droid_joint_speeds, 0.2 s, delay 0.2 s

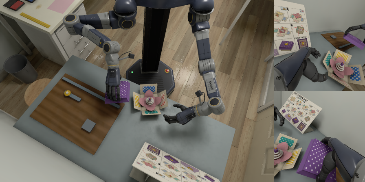R joints 81 87 -85 126 53 -59 65, 470 -256 138, 25 17 -95, 96 -16 23, 96, tips -7 -17 115, 22 111 118, 3 112 120, -14 113 115, -31 112 97. L joints 9 62 -23 46 76 -89 -12, 588 15 99, -49 -51 -70, -72 69 0, 70, tips 15 -4 124, 24 -89 125, 7 -89 125, -10 -40 66, -22 -39 60. Torso joints 474. Base. Camera 901 -193 1020, -43 3 -90, 5 100 1

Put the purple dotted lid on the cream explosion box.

[-0.58, -0.22, -0.17, 0.29, -0.65, -0.34, 0.62, 0.00, 0.000, 0.000, 0.000, 0.000, 0.000, 0.000, 0.000, 0.000, 0.000, 0.000, 0.000, 0.000, 0.000, 0.000, 0.000, -0.01, 0.01, 0.00, 0.00, 0.00, 0.00, 0.02, 0.27, 0.000, 0.000, 0.000, 0.000, 0.000, 0.000, 0.000, 0.000, 0.000, 0.000, 0.000, 0.000, 0.000, 0.000, 0.000, -0.010, 0.000, 0.000, 0.00]
